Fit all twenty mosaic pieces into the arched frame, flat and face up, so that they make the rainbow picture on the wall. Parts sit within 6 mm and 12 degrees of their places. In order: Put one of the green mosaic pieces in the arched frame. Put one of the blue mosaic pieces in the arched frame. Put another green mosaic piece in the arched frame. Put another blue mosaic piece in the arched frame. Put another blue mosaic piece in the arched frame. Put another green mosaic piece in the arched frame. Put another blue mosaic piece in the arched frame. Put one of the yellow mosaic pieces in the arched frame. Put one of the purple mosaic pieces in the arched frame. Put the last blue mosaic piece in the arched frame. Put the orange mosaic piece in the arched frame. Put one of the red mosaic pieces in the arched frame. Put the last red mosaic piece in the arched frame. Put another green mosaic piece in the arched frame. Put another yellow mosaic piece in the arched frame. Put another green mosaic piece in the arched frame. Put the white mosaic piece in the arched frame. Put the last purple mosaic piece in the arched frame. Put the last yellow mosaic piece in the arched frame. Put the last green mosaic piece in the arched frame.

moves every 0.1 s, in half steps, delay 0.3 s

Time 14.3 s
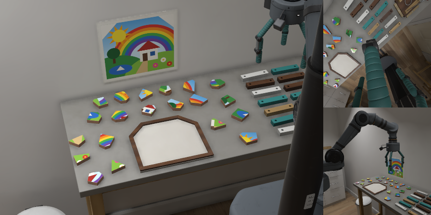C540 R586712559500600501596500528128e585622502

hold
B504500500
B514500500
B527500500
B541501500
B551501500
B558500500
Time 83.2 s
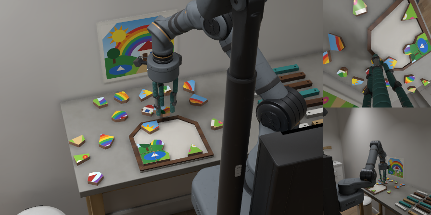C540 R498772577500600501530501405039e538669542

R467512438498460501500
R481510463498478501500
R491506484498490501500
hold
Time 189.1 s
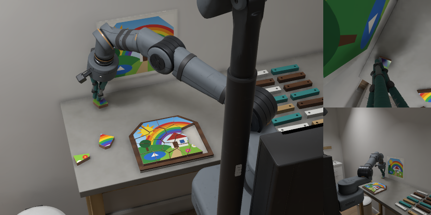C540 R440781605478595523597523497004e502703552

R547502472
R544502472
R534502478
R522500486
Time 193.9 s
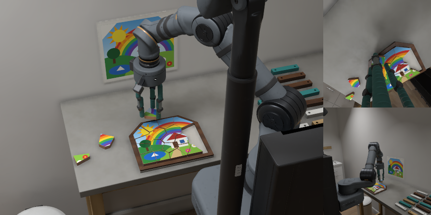C540 R490771571499600502591500542047e535671539

R583514446497450497500
R559516462497466497500
R536512477497480497500
R515506490497490497500
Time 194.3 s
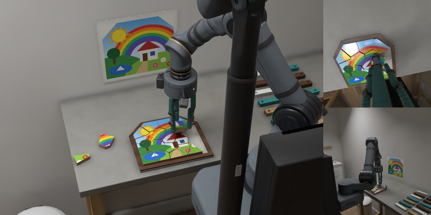C540 R513773556498600502563500578047e552662528

R503502497
hold
hold
hold
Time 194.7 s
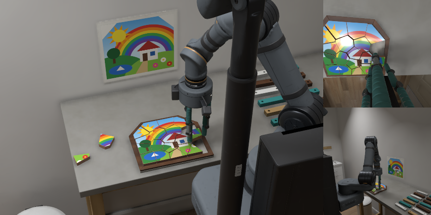C540 R522775550500600501547500588047e557660525

R501502502
R501506502500498500500
R501508502
R500508500
R500508500
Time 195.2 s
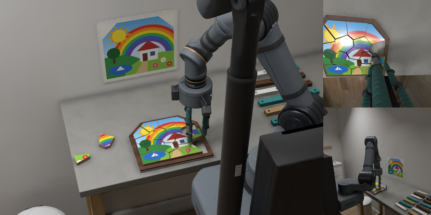C540 R522776551500600500547500588047e557660526

R500510500
R500510500
R500508500501500502508
hold
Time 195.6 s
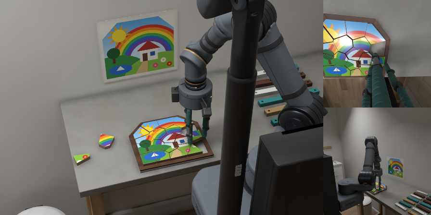C540 R522777551500600500547500588047e556661526

R502502499
hold
hold
hold
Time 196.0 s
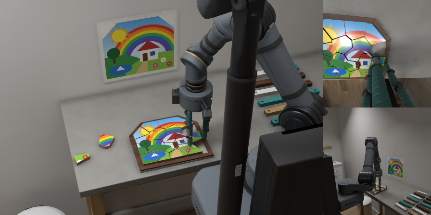C540 R522779551499600501547500588047e555661527

R499500498500500500510
R499500498500500500506
hold
hold
R501492502
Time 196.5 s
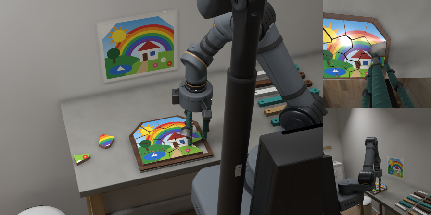C540 R522779550499600501547500588051e555662527

R501482502
R493470501500502500504
R479460500500506500500
R455464500499514498500
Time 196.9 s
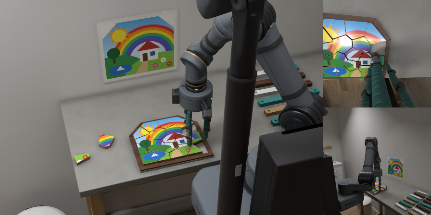C540 R522778550499600501547500588054e556661526

R425480502499522498500
R396494503500530500500
R379498504500536500500
R372500503500538500500e410542515
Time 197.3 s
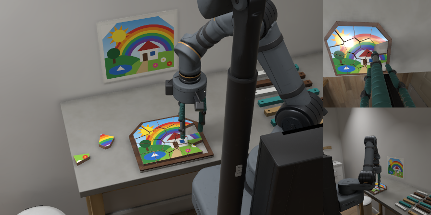C540 R515770551499600500553500585058e556659525

R368502504501538502500
R368504504501538502500
R367508502501538502500
R375518503501536502500
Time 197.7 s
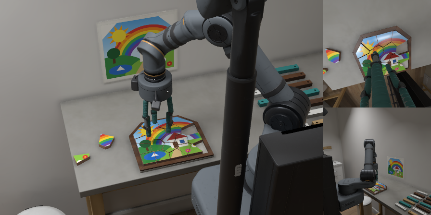C540 R493770551500600500571500570058e538665528

R388528502503532503500
R413530504503526503500
R442526503501516502500
R469516504500508503500
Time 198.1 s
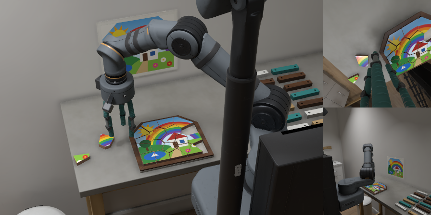C540 R462773552501600499590500544058e515676531

hold
R500500503503500503500
hold
hold
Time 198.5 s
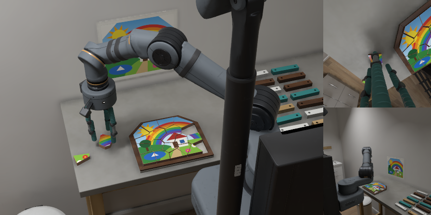C540 R450777552500600499594500534058e503684532

R498510501
R498518501
R498518501
R500516500
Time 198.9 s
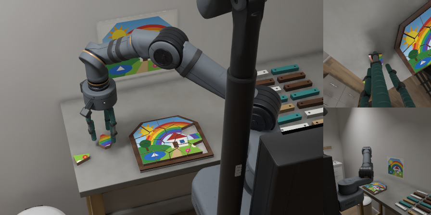C540 R450777552499600501594500534058e503684531

R500512500
R500506500500500500460
R500502500500500500460
R500500500500500500460
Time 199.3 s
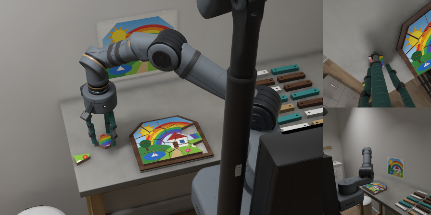C540 R450781552499600500594500534058e502686532

R501500502500500500460
R500500500500500500490
R500500500500500500490
R500500500500500500490
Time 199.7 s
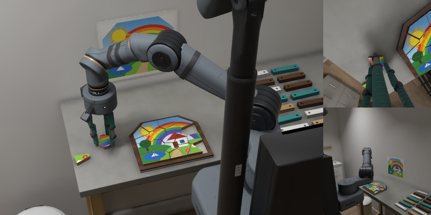C540 R450782552499600500594500534047e502686532

hold
R500498500
R500486500
R503472500
